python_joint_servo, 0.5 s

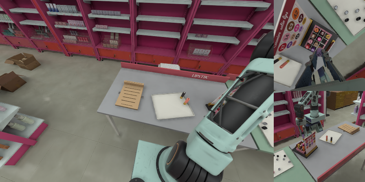R joints 25 40 -37 81 25 68 -36, 401 -427 187, 0 0 -100, -49 -87 0, 19. Torso joints 360. Base. Camera -5 151 672, 62 14 -77, 22 -98 0
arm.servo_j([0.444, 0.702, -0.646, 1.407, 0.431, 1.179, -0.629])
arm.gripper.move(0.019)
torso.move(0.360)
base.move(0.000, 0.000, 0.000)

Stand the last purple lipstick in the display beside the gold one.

arm.servo_j([0.538, 0.807, -0.609, 1.315, 0.465, 1.153, -0.673])
arm.gripper.move(0.000)
